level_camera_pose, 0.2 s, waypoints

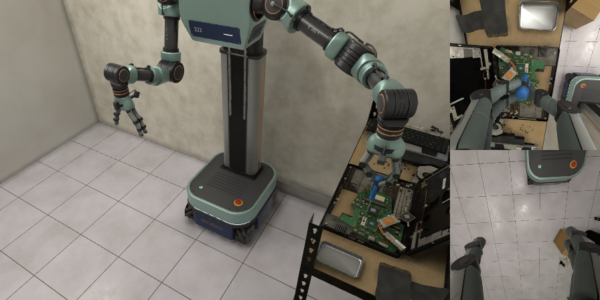R -414 752 1146, 0 100 0, 86 0 -51, 126, tips 0 -75 146, 12 74 147, -12 74 147. L 406 635 680, 5 100 -3, -85 6 52, 9, tips 0 12 145, 12 -14 146, -12 -15 146. Camera 1537, -2 61 79, 100 2 0
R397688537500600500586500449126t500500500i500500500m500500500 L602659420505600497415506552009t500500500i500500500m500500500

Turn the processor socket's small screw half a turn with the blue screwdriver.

R397688536500600500586500449126 L601659420505600497415506552000t500477488i500520490m500522489
